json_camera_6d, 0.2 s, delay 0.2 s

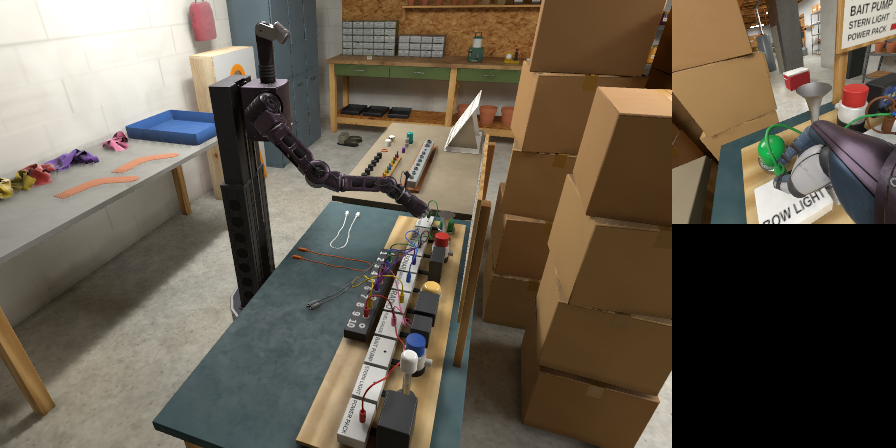R 358 -48 1579, 63 33 70, 50 51 -69, 2, tips 6 28 104, 13 49 106, 6 37 54, -9 36 48, -18 35 43. Base. Camera 838, -2 -87 -50
{"arm": {"position": [0.358, -0.048, 1.579], "rotation": [0.591, -0.791, -0.157, 0.504, 0.514, -0.694], "gripper": 0.002, "thumb": [0.006, 0.028, 0.104], "index": [0.013, 0.049, 0.106], "middle": [0.006, 0.037, 0.054], "ring": [-0.009, 0.036, 0.048], "little": [-0.018, 0.035, 0.043]}, "base": [0.000, 0.000, 0.000]}

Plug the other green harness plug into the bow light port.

{"arm": {"position": [0.359, -0.039, 1.584], "rotation": [0.605, -0.774, -0.184, 0.502, 0.551, -0.667], "gripper": 0.000, "thumb": [0.010, 0.039, 0.102], "index": [0.015, 0.040, 0.103], "middle": [0.006, 0.037, 0.054], "ring": [-0.009, 0.036, 0.047], "little": [-0.018, 0.034, 0.044]}, "base": [0.000, 0.000, 0.000]}
